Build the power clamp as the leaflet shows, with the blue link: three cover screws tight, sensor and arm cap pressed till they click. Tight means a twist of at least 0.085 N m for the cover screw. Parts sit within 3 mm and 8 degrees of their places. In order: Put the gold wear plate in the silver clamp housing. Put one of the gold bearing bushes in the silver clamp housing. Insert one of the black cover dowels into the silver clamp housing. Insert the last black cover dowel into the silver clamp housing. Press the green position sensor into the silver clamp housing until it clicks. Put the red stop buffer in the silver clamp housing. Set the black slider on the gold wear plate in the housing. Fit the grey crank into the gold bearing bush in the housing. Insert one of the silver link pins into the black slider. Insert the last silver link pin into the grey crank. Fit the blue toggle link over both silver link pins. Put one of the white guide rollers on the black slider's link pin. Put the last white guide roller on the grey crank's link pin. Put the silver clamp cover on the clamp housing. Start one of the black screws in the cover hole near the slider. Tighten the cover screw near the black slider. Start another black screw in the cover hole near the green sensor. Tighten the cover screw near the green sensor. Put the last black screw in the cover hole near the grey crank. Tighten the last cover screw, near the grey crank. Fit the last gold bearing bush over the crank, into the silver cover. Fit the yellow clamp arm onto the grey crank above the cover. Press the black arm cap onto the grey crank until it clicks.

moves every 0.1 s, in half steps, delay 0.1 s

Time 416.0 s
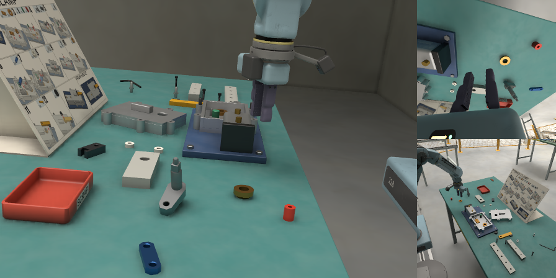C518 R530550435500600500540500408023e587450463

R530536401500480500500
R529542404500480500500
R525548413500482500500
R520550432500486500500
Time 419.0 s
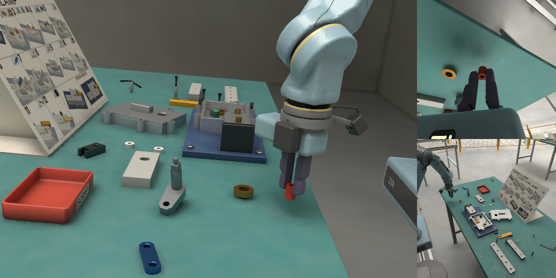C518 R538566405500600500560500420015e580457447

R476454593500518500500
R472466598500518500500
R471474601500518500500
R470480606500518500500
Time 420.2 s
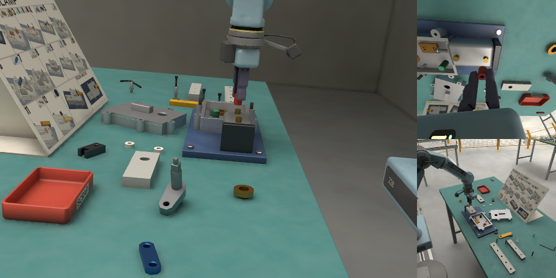C518 R520549472500600500522500402015e586451477

R472512605502518499500
R471516603501518502500
R472522602501518502500
R476534596500518500500
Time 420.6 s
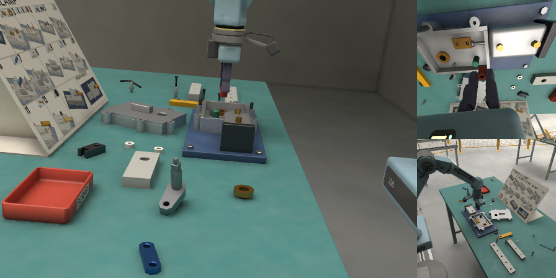C518 R514551495501600500508500400015e581455487

R478542581500516500500
R486542555
R491538528501504502500
R497524511
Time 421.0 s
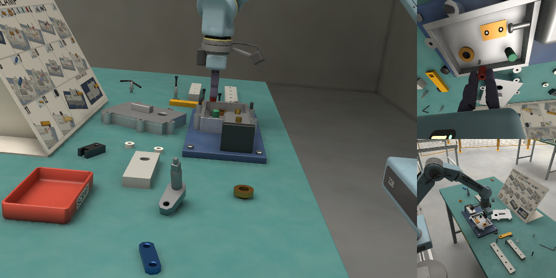C518 R510558512501600500497500400015e574463496

R499508503500502500500
hold
hold
hold
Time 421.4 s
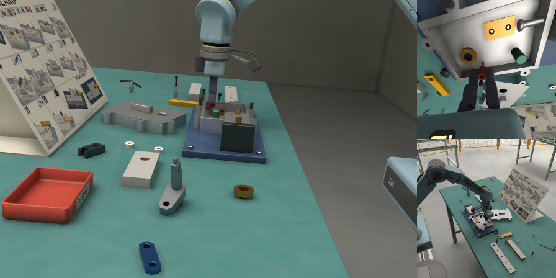C518 R509562514500600500496500400015e573464497

R502502499
R502506499
R500508500
R500508500
R500506500
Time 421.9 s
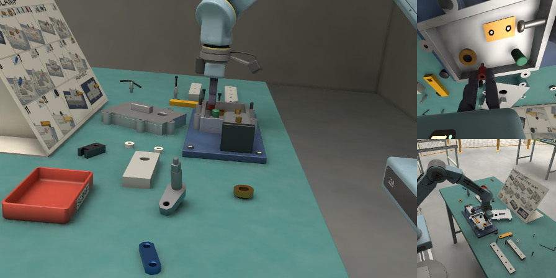C518 R509563514500600500496500400015e572465497

R500506500
R500510500
R500512500
R500512500
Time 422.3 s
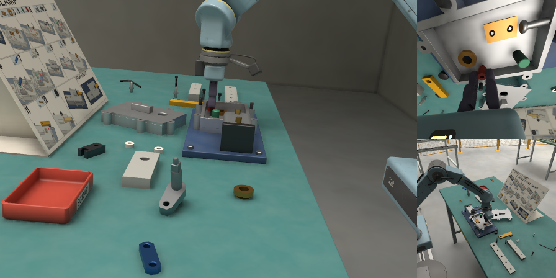C518 R509565514500600500496500400015e572466497

R500512500
R500510500
R500506500
hold
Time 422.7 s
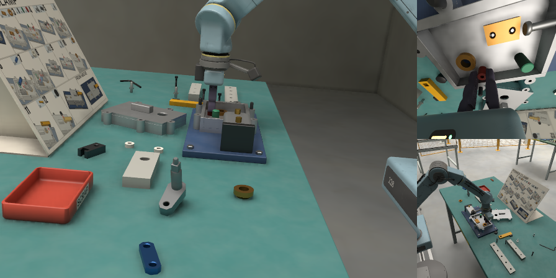C518 R509567514500600500496500400015e571467498

hold
R500502500500500500514
R500502500500500500505
hold
hold
